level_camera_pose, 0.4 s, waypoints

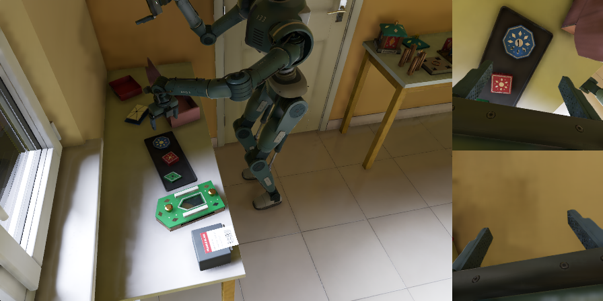R -416 649 1479, -87 21 -45, -18 -98 -10, 110. L -261 942 1062, -10 98 17, 77 -4 64, 97. Base. Camera 1100, 0 73 69, 100 0 0
R396662620413521455482402490110 L435736516490598517577496564097 B500500500

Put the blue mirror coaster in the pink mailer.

L425756519492597523593499537097
